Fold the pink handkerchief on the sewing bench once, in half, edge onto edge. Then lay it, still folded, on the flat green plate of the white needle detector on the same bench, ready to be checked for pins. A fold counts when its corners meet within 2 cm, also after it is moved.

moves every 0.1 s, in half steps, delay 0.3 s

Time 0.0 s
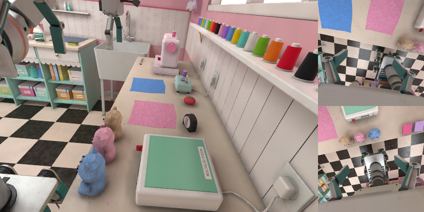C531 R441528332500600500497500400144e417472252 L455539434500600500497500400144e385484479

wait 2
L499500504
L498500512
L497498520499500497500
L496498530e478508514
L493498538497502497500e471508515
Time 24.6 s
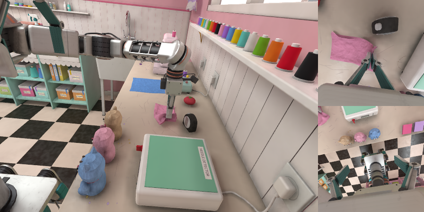C531 R441528332500600500497500400144e417472252 L519599402501600500499500400003e443542437

L501498498
R496500492 L501482492499500497500
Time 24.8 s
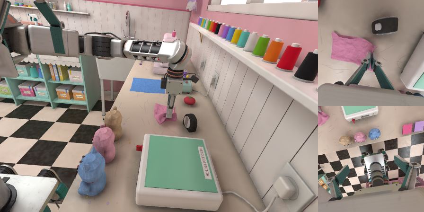C531 R441528332500600500497500400144e417472252 L519599402500600500499500400003e443542436

R493500483 L502458482499500496500
R487500466 L505426468499500491500
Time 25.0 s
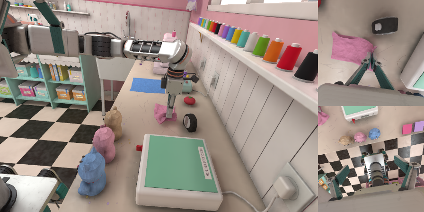C531 R441528332500600500497500400144e417472252 L519599402500600500499500400003e443542436

R481500453 L506402458500500489500
R477500443 L508388446500500487500
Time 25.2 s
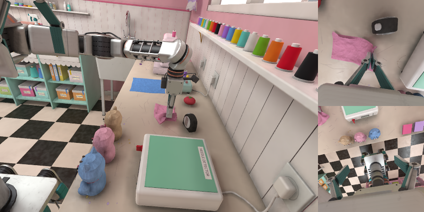C531 R441528332500600500497500400144e417472252 L519598401500600500499500400003e443541436

R476500443 L509384438500500487500
R479500452 L510390423499502485500
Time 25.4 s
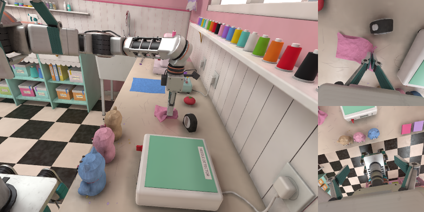C531 R440528330500600500497500400144e417472250 L520593399502600500499500400003e443539436

R483500464 L511402408500502483500
R490500480 L511424391500502481500
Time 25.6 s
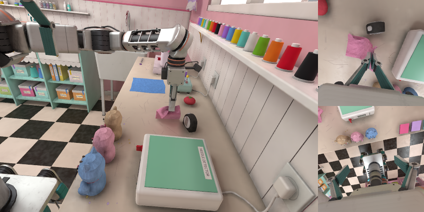C531 R438528326500600500497500400144e416472245 L520584395506600500499500400003e444534434

L511446377499502478500
L510474370499502478500
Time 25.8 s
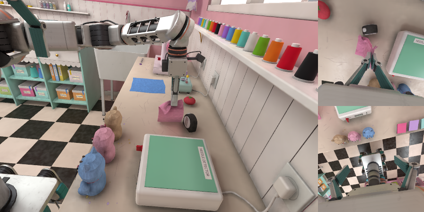C531 R436528321500600500497500400144e414472240 L521575390510600500499500400003e444529431

L509494365499502478500
L507518367500500483500
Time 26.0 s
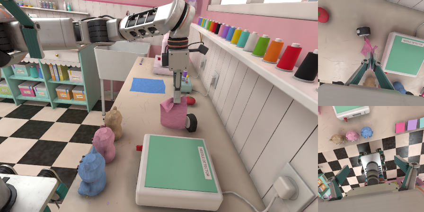C531 R435528319500600500497500400144e413472238 L522567381515599500498500400003e445525427

L502534367499500485500
L501548371498500487500
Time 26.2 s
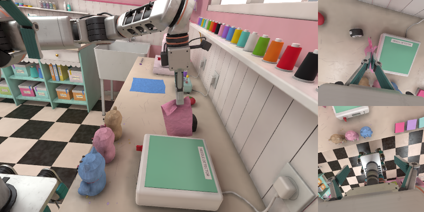C531 R435528319500600500497500400144e413472238 L523564370521598499498500400003e446524421

L498556374498502487500
L499558377500502487500
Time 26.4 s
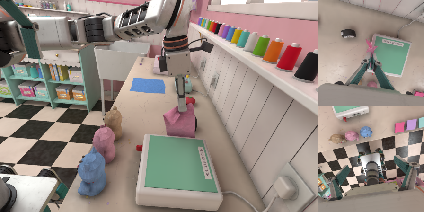C531 R435528319500600500497500400144e413472238 L523565359526597499498500400003e446524415

L496560378500502489500
L497564395500500489500
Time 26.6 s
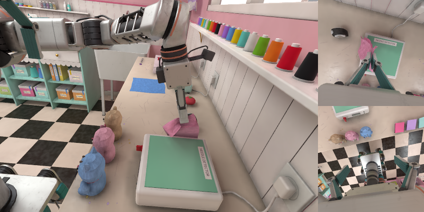C531 R435528319500600500497500400144e413472238 L523568349529596499498500400003e447526408

L498568416
L499568449
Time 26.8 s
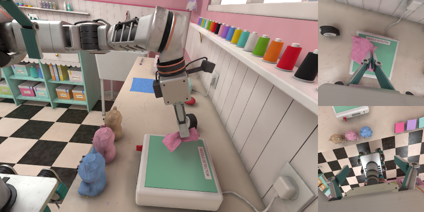C531 R435528319500600500497500400144e413472238 L523573338533595499497500400003e447528400

L501558473
L501540492499500497500
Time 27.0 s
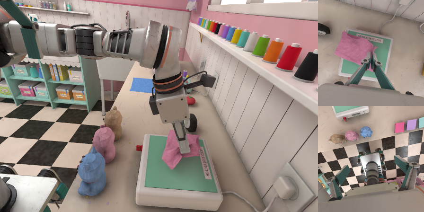C531 R435528319500600500497500400144e413472238 L523578329535594499497500400003e446530392

hold
L500506500
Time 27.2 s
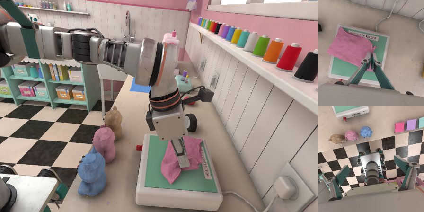C531 R435528319500600500497500400144e413472238 L523584323537593499497500400003e445533388

hold
hold
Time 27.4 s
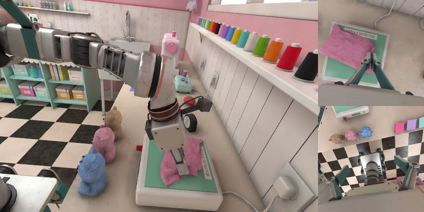C531 R435528319500600500497500400144e413472238 L523588322537593499498500400003e445536387

hold
hold
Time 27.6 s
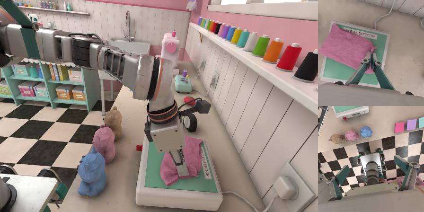C531 R435528319500600500497500400144e413472238 L523589322538593499497500400003e445536387

L500504500
L500508500500500500511
L499508496
L500506489500500500519
L500506483
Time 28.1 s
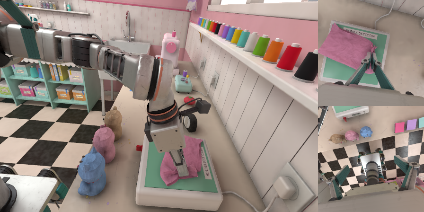C531 R435528319500600500497500400144e413472238 L523589322538593499497500400003e445536387

L500508481502500501511
L500508481
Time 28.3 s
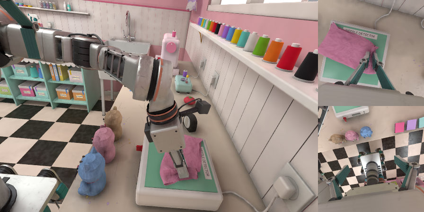C531 R435528319500600500497500400144e413472238 L523589322538593499498500400014e445536387

L502508484500500500511
L500508483
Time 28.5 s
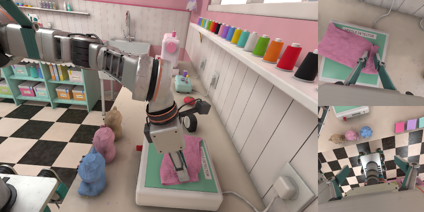C531 R435528319500600500497500400144e413472238 L523589321538593499498500400023e445536386

L501508485
L500508487
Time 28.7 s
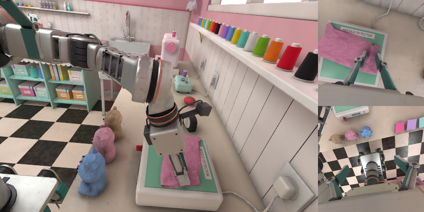C531 R435528319500600500497500400144e413472238 L523589319538593499498500400033e444536384

L500504489499502502506
L498488495
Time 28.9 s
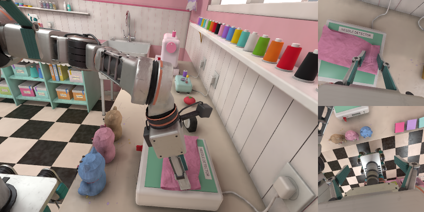C531 R435528319500600500497500400144e413472238 L523589318538593499498500400044e444536383

L492466504500500500521
R500500500 L481434512e510462531
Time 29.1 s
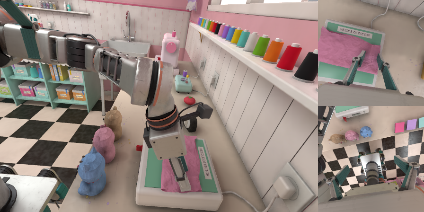C531 R435528319500600500497500400144e413472238 L523589317538593499498500400044e443536381

L467410520500500500538
L450400529
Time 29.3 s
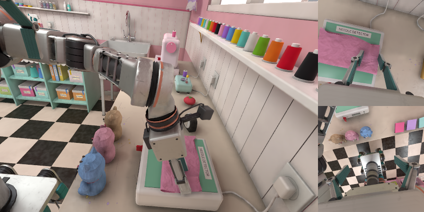C531 R435528319500600500497500400144e413472238 L522589316537593499497500400051e443536380

L436404537499500502540
L429410541500500500528
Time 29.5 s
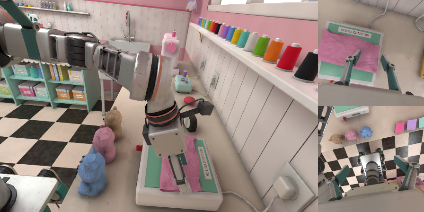C531 R435528319500600500497500400144e413472238 L521585317538593499497500400072e444534382

L427416540501500503529
L437430535501500503500
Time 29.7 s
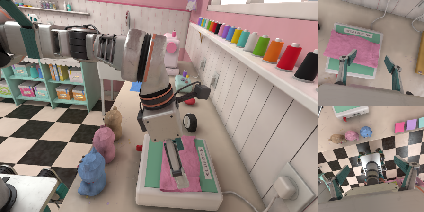C531 R435528318500600500497500400144e413472238 L518576319538593499497500400102e445529387

L450448527
L471470517
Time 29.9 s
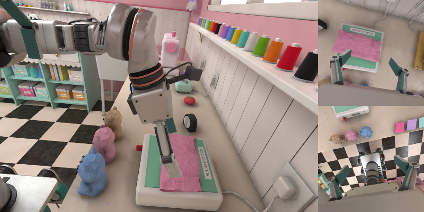C531 R435528319500600500497500400144e413473238 L512569322538592498497499400130e446525395

hold
hold
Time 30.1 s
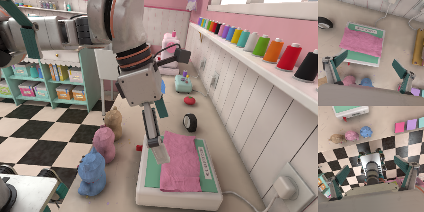C531 R435528319500600500497500400144e413472238 L507562325538592498497500400144e446521400

L498500499
hold
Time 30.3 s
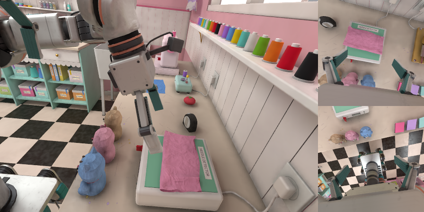C531 R435528319500600500497500400144e413473238 L503559327538592498497500400144e446519403

hold
hold
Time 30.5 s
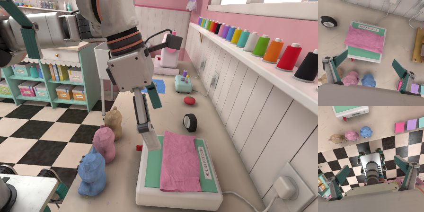C531 R435528319500600500497500400144e413473238 L503558327538593499497500400144e446518403

hold
hold
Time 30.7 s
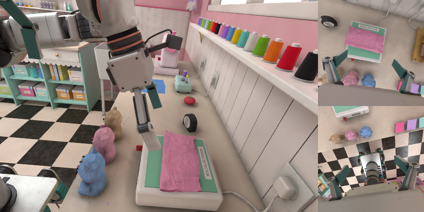C531 R435528319500600500497500400144e413473238 L503558327537593499497500400144e446518403

hold
hold
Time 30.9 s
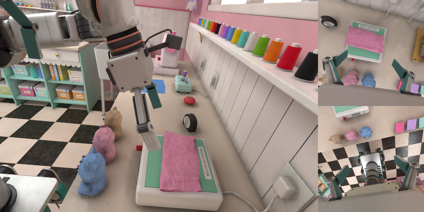C531 R435528319500600500497500400144e413472238 L503558327537593499497500400144e446518403

hold
hold
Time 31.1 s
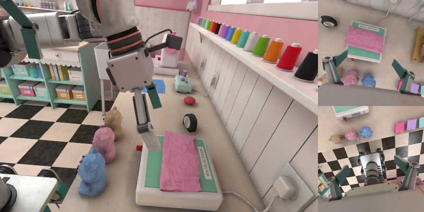C531 R435528319500600500497500400144e413472238 L503558327537593499497500400144e446518403

hold
hold
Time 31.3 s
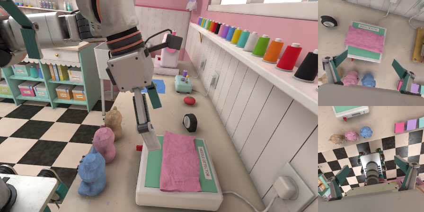C531 R435528319500600500497500400144e413472238 L503558327537593499497500400144e446518403

done
